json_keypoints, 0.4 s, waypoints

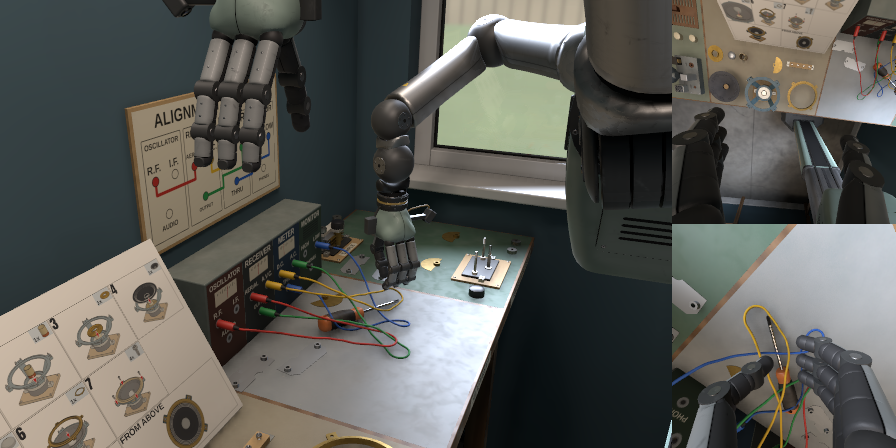R 434 -283 85, 0 0 -100, -76 65 1, 25, tips 0 -21 144, 23 23 146, 0 22 146, -23 23 146. L 402 271 496, 0 0 -100, 0 -100 0, 126, tips 0 76 145, 23 -74 147, 0 -74 147, -23 -74 147. Base. Camera 139 767 622, 34 -87 -37, -93 -36 0
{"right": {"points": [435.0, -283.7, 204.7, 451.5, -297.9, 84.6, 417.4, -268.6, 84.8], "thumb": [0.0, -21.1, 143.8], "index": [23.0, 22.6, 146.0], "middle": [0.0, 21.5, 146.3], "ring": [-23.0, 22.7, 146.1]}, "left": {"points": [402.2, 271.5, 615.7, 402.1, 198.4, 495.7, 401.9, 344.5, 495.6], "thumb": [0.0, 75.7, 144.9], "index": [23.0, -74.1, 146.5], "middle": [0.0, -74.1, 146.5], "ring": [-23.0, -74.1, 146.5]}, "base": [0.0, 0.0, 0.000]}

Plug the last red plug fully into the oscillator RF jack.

{"right": {"points": [434.9, -304.6, 176.7, 452.2, -318.0, 56.6, 416.4, -291.6, 56.8], "thumb": [0.0, -22.3, 144.5], "index": [23.0, 22.3, 146.6], "middle": [0.0, 20.1, 146.2], "ring": [-23.0, 21.1, 146.0]}, "left": {"points": [402.8, 272.5, 614.0, 402.8, 199.3, 494.1, 402.6, 345.4, 494.0]}, "base": [0.3, 0.4, 0.000]}
